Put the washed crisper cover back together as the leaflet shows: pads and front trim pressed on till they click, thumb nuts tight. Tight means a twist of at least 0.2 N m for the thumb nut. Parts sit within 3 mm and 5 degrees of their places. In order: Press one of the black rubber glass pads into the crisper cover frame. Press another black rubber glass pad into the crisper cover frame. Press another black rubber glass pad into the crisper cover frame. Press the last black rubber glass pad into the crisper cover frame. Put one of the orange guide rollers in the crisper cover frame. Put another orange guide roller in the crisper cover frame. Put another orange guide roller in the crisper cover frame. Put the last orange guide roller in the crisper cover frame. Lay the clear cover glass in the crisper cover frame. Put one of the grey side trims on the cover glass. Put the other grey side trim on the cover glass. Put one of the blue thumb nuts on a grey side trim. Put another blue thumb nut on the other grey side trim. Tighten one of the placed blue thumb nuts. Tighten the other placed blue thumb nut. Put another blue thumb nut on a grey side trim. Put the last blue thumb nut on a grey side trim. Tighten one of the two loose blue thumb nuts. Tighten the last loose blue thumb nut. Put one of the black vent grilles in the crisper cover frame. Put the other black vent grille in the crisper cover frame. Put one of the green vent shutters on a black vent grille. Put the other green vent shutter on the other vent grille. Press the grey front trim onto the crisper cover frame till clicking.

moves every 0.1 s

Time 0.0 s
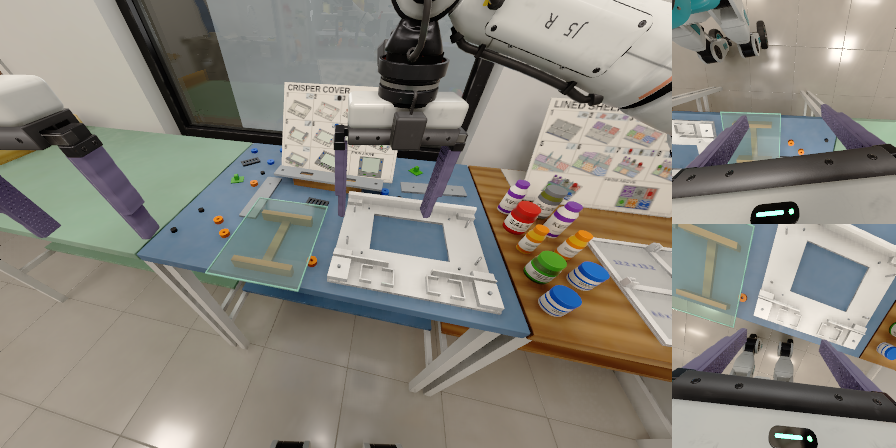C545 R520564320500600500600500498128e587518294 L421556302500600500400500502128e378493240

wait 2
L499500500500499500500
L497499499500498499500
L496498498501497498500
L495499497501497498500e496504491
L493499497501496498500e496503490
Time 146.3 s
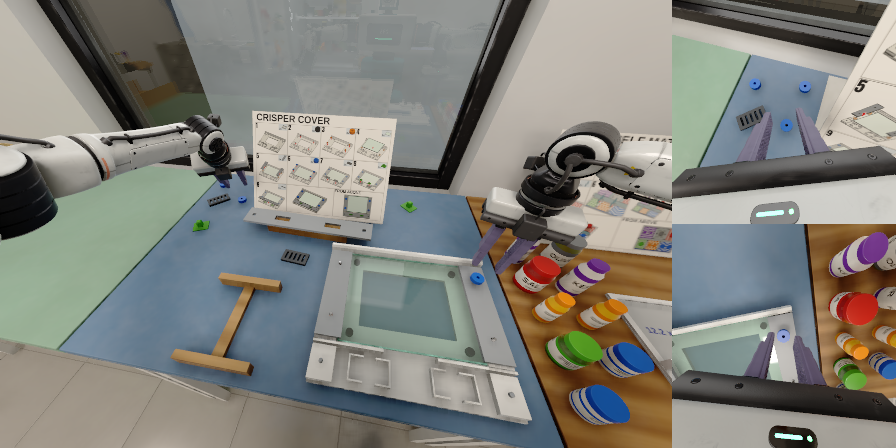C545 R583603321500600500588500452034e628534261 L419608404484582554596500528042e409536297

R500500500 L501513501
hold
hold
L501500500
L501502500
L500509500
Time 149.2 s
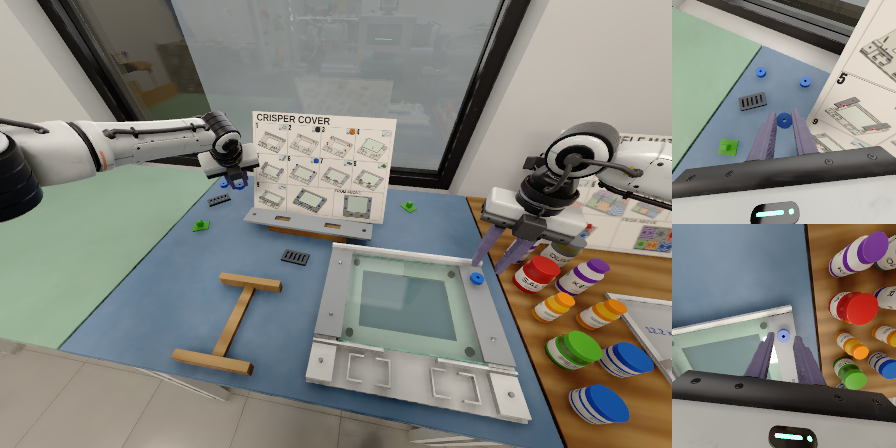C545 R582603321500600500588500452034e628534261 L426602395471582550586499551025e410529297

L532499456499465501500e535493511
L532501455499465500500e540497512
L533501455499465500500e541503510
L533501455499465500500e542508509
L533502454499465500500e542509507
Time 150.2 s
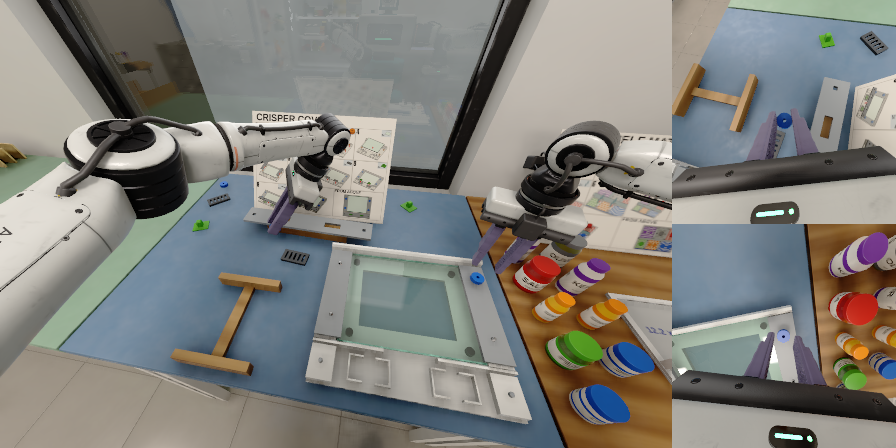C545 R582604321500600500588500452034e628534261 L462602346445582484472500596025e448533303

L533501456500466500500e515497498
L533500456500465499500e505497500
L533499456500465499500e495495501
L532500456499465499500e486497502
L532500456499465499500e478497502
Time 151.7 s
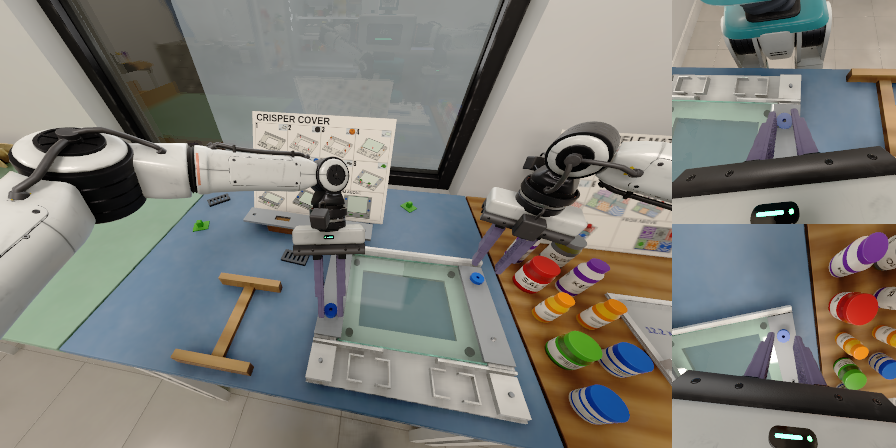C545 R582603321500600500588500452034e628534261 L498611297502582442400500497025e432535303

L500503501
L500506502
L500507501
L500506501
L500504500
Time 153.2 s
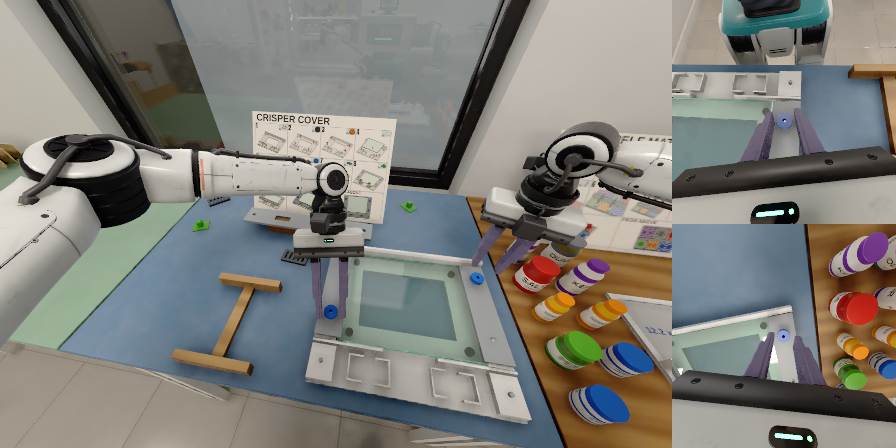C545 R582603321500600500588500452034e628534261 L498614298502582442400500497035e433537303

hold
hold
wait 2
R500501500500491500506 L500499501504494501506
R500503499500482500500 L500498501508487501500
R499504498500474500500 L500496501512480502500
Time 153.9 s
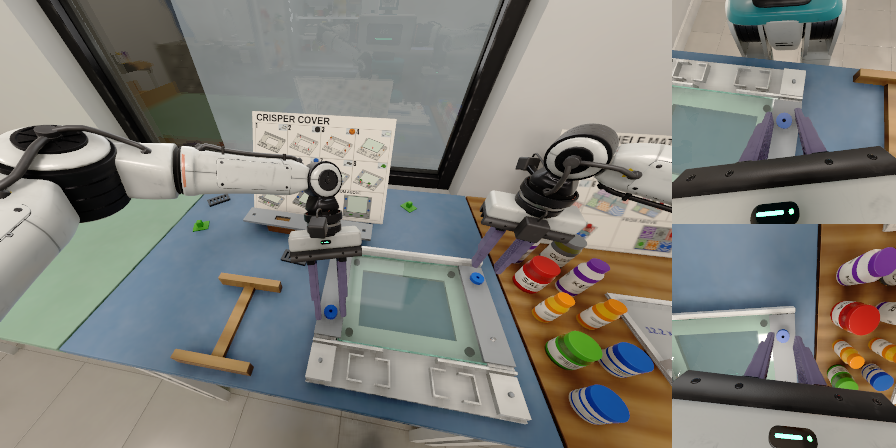C545 R582604320500600500595500469034e628534261 L498613298508586450401499484040e428534303

R499505498500467500500 L500494502514474503500
R499505498500465500500 L500493502515471505500e476467490
R499505498500466500500 L500493502515471507500e490464491
R500505498500473500500 L500493502514471509500e501464492
R500504499500481500500 L500493502512471510500e511462492
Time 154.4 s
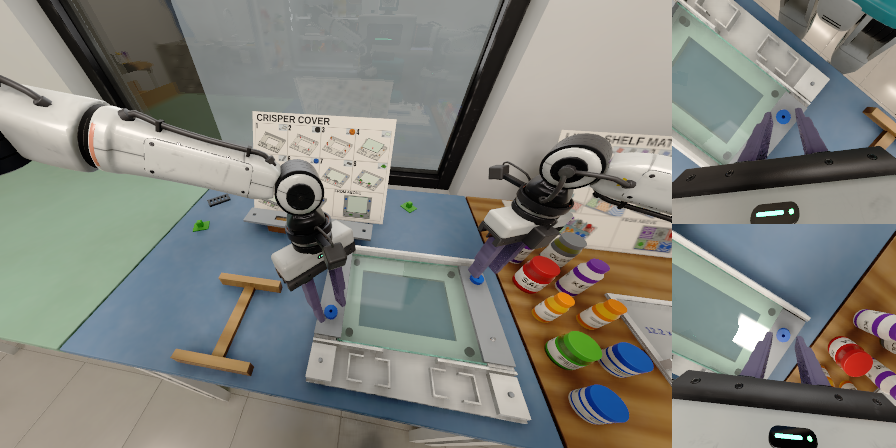C545 R582607319500600500596500527040e629536261 L498610299514598484424500435040e419517298

R500501500500490500500 L500494502511472511500
R500500500 L500494502509473512500
L500495501507478509500
L500497501504486506500
L500498501502493503500
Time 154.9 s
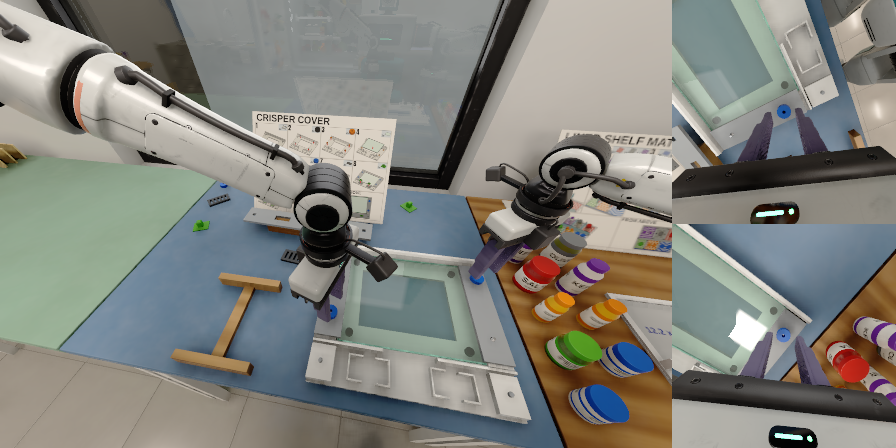C545 R582607319500600500595500532040e629536261 L498607300501600500455500411040e432502295

hold
hold
hold
R499506500 L500507499499500501500
R499512500 L500513499
R500515500 L499515499499500500500
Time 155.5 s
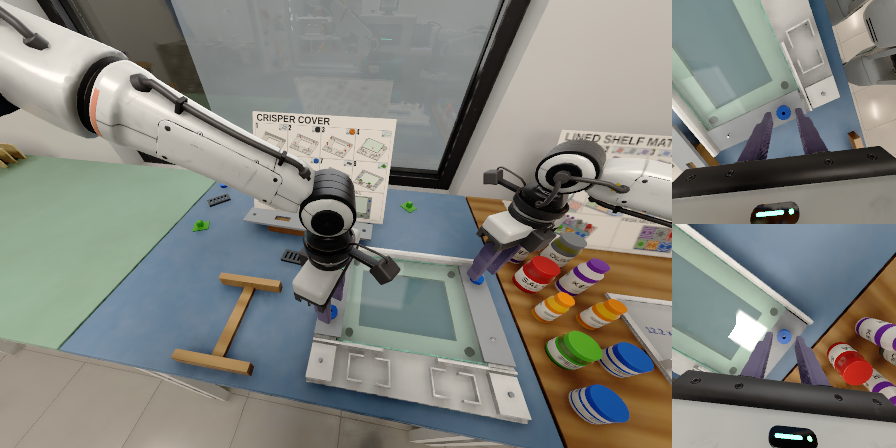C545 R582610319500600500595500532040e628537261 L498610300499600500455499410040e434503296

R500515500 L499514500
R500513500 L500514500
R500511500 L500512500e506503502
R500506500 L500507500
R500502500
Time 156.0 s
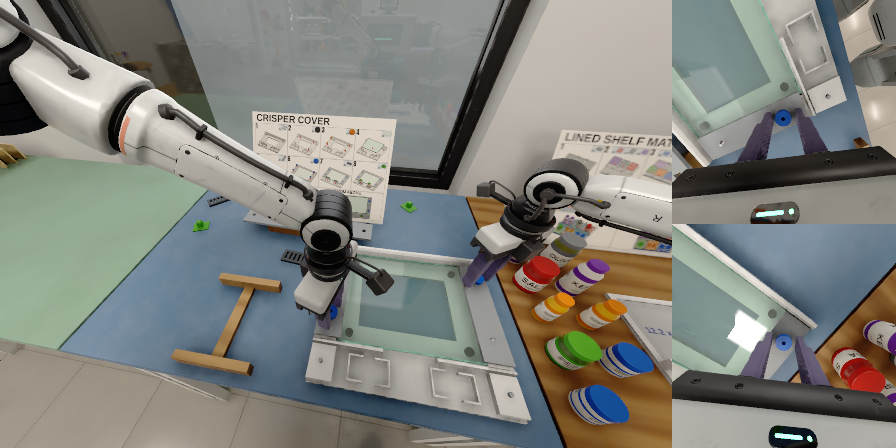C545 R582616319500600500595500532040e628539261 L497617300500600499456499410040e436506297

hold
hold
R500500500500500500460 L500500500500500500460
hold
hold
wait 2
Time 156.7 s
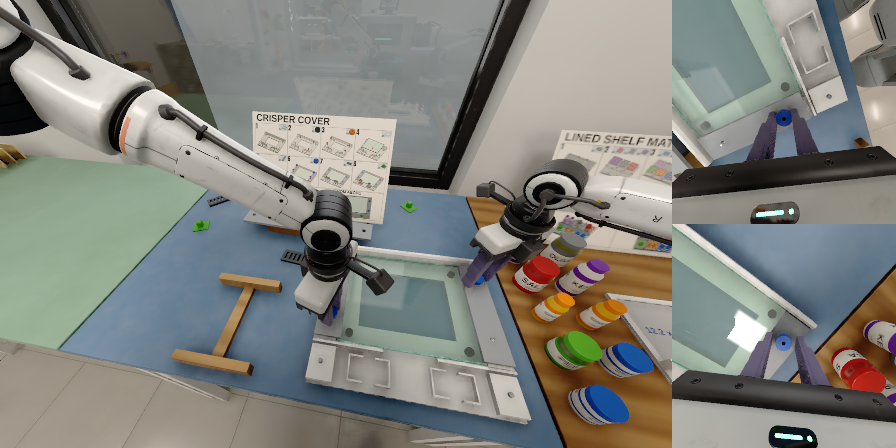C545 R582616319500600500595500532029e628539261 L497617300500600499456499410025e436506297

L500500499
hold
hold
R500499500500504499500 L500500499500504500500
R500499500500523499500 L500500499500522500500
R500499500500543500500 L500500499500542500500
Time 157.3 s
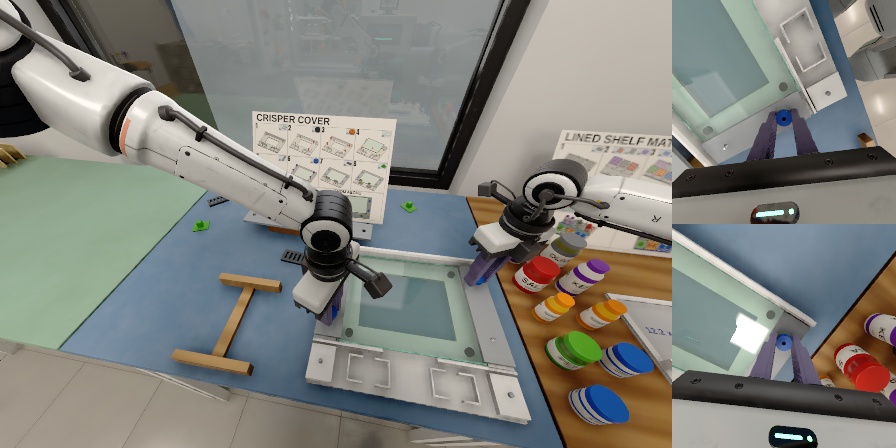C545 R581616319500600500598500518025e628539261 L497617300500600500443499418025e435507298

R500499500500551500500e500497500 L500500499500552500500e494509503
R500499500500553500500 L500500499500553500500
R500499500500553500500 L500499499499553500500
R500499500500553500500 L500499499499554499500e494508502
R500499500500553500500 L500499499499554499500
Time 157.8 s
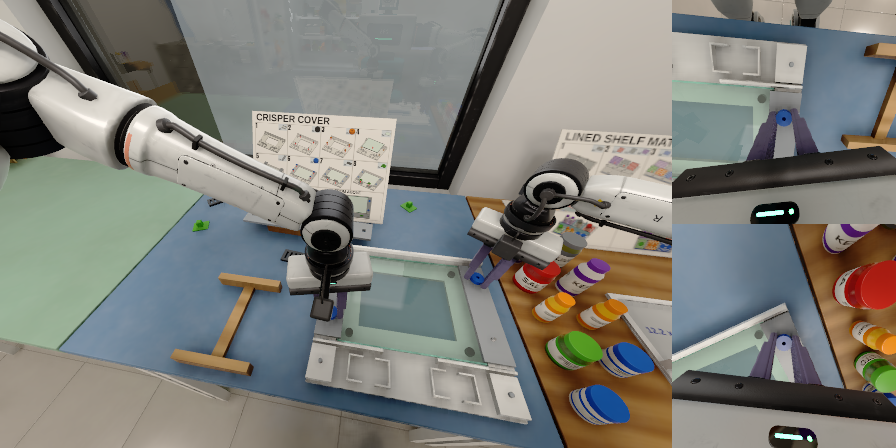C545 R582616319500600500568500427025e628538261 L498616300500600500400500503025e432512299

R500499500500553499500 L500499499500553500500
R500499500500553499500e500498501 L500499499500553499500e495507502
R499499500500553500500 L499499499499554500500
R499499500500554500500 L499499499499554500500
R499499501500553500500 L499499499499553500500e496506501
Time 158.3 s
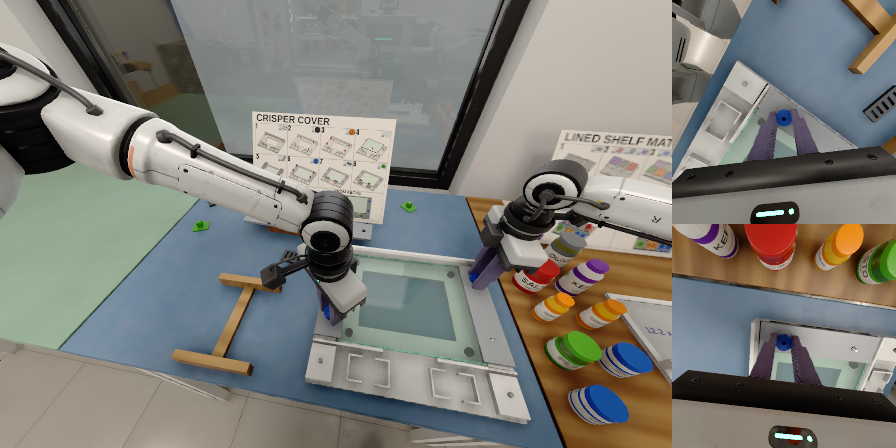C545 R582616319500600500474500404025e628539261 L498617300500600500450500587025e430517300

R499499501501553500500 L499499499499553500500
R500499501501553500500e500498501 L499499499499554500500e497505501
R500499501500553500500 L499499500499554500500
R500499501501553500500 L499499500499553500500e497506501
R500499501501553499500 L499499500499553500500
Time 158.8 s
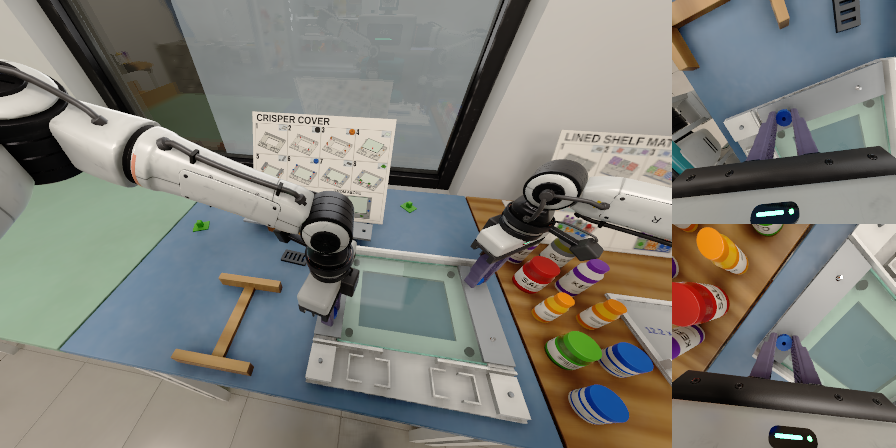C545 R581616319500600500404500471025e628539261 L498617300499600500547500588025e429520301

R500499501500554500500 L499499500499553500500e497503500
R500499501500554500500 L499499500499553500500
R500499501501553499500e499498502 L499499500499553500500
R500499501501553499500 L499499500499553500500
R501499501500553500500 L500499500499553500500e499503501
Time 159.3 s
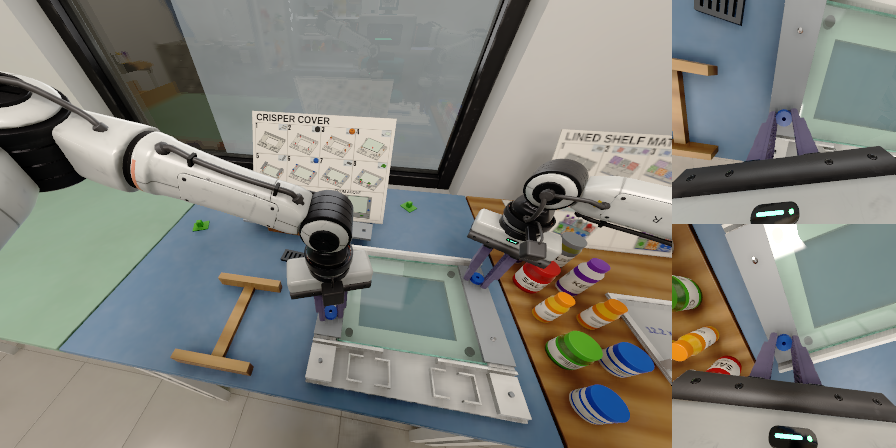C545 R581616319500600500425500566025e628539261 L498616300500600500600500506025e427523301

R501499501500553500500 L500499500499553500500
R501499501500553499500 L500499500500554500500e499502500
R501499501500553499500 L500499500500554499500
R501499501500550499500 L500499500499549500500e498501500
R501499500500531499500 L500499500500530500500
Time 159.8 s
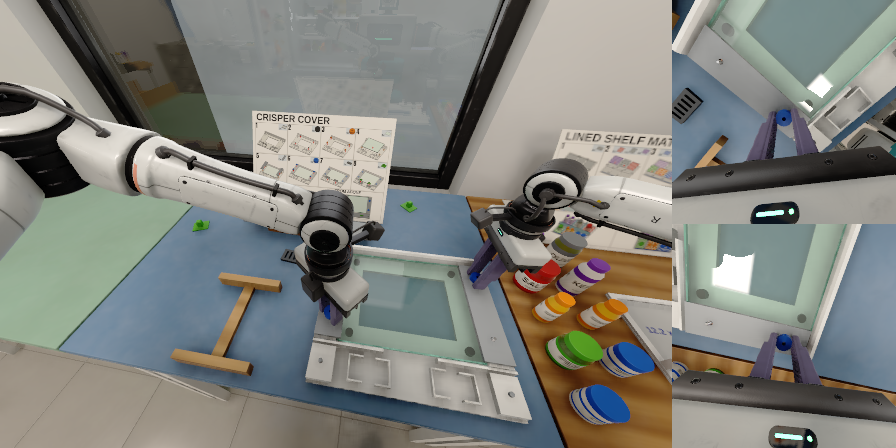C545 R581616319500600500506500600025e628540261 L497616300499600500566500425025e427524302

L500499500500511500500
hold
R501499500500500500500
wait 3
L500498500
hold
hold
R501499500500500499514 L500498500500500500515
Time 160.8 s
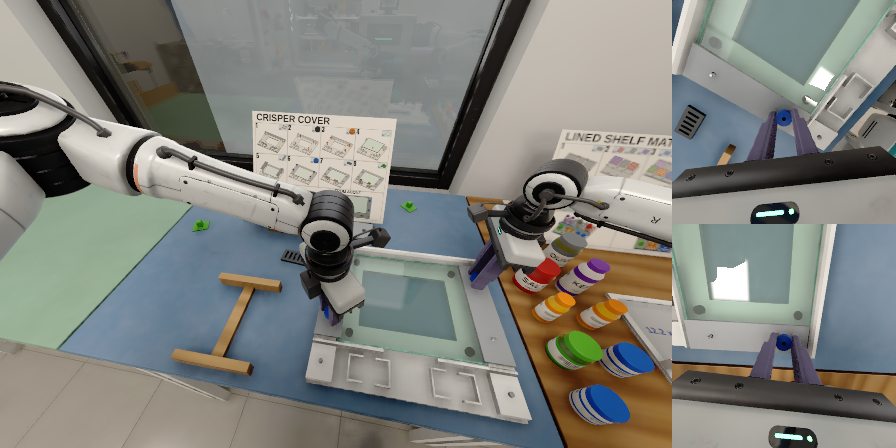C545 R581616319500600500524500597025e628540261 L498616299499600500552500414025e427524301

R501499500500500499509 L500498500500500500509
hold
hold
hold
hold
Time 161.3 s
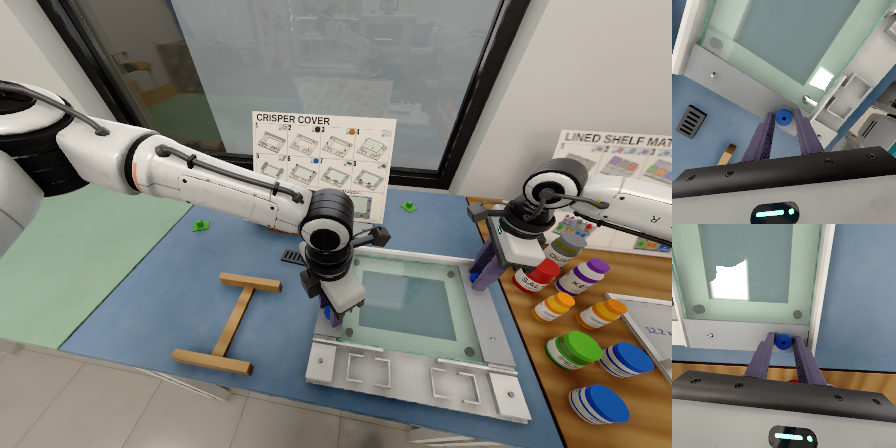C545 R582616319501600500524500597034e628540261 L498616300499600500552500414034e427524302

hold
hold
R500500500500487500500 L500500500500487500500
R500500500500465500500 L500500500500465500500
R500500500500451500500e499497499 L500500500500451500500e500495499
R500500500500446500500 L500500500500446500500
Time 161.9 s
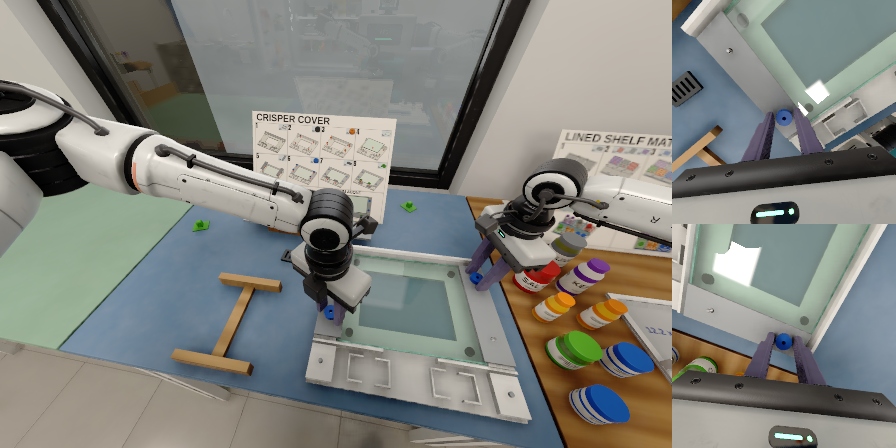C545 R582616319501600500479500598034e628539261 L497616300500600499584500445034e427523301

R500499500500445500500 L500500499500446500500
R500500500499446500500 L500500500500446500500e502494499
R500500500500446500500 L500500500500445501500
R500500500500445500500 L500499500500445501500
R500500500500445500500e500498500 L500500500500446500500
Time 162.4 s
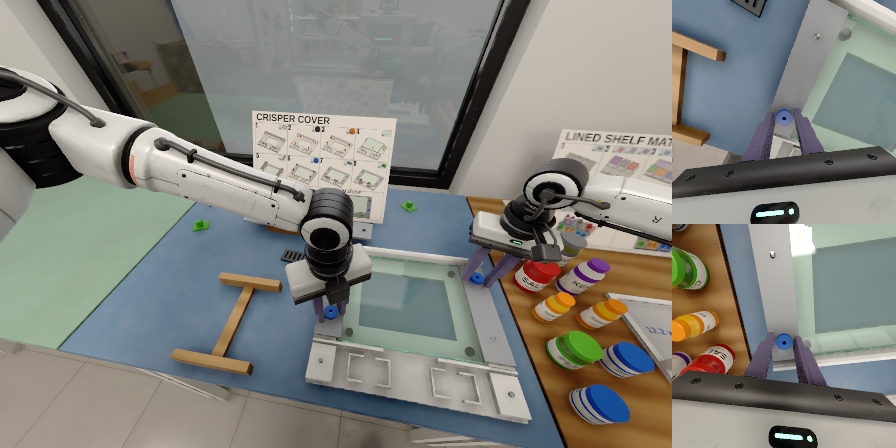C545 R582616319501600500405500531034e628540261 L497616300499600499589501545034e428521301

R500500500500446500500 L500500500500446500500
R500499500500446500500 L500500500500446501500e503493499
R500500500499446500500 L500500500500445501500
R500500500499446500500e500496501 L500500500500445501500
R500500500500445500500 L500500500500446500500
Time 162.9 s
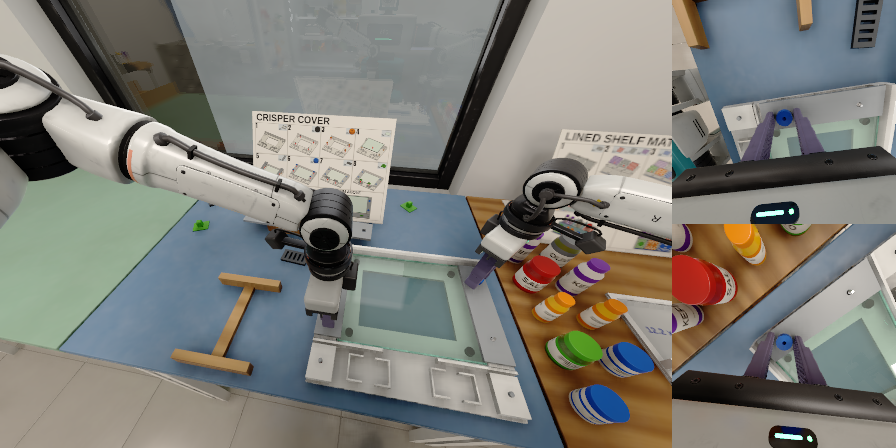C545 R582616319500600500425500434034e628539261 L497616299500600499506501600034e429519301

R500500500500445500500 L500499500501446500500e503491498
R500500500499446500500 L500500500500446501500
R500500500499446500500 L500500500500446501500
R500500500500445500500 L500500500500445500500e503492498
R500500500500445500500 L500500500500445500500
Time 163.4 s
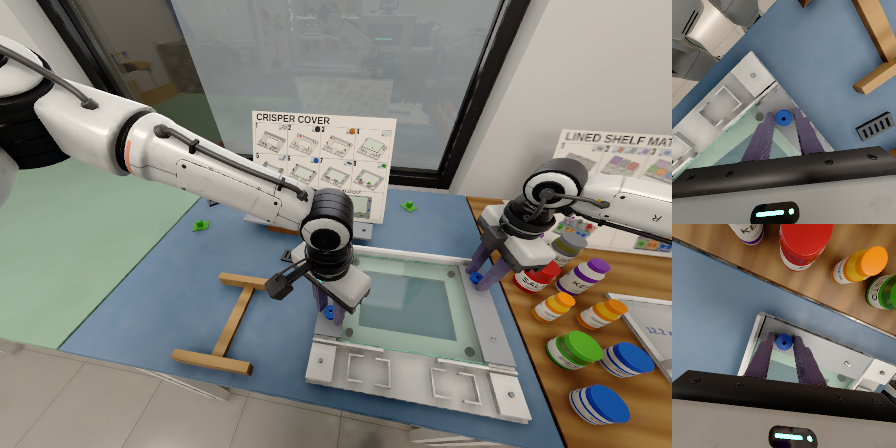C545 R582616319500600500519500402034e628539261 L497616300500600500417500556034e431514300

R500500500500446500500 L500500500500446500500
R500500500500446500500e500497501 L500500500500446500500e505491498
R500500500500446500500 L500500499500446500500
R500500500500446500500 L500500500500446500500e506490497
R500500500499445500500 L500500500500445500500
